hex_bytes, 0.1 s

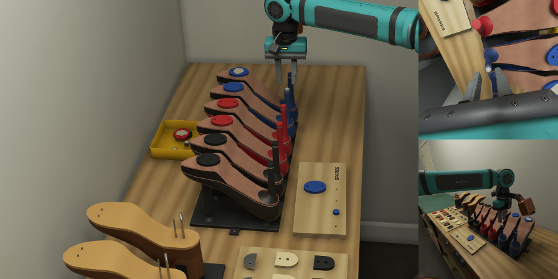R 137 948 1717, 0 100 0, -98 0 20, 29. Base. Camera 1174, -5 55 83, 100 8 0

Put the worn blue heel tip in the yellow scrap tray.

802801853800800800BD1800800800
